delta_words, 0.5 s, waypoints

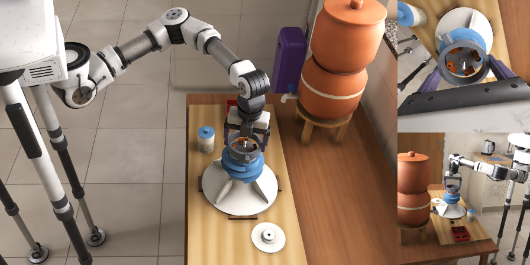R 141 859 794, -1 100 1, 97 1 -23, 99. Camera 1078, 0 72 70, 100 -1 0

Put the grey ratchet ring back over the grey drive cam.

R down 11 tipaway 0 close 8
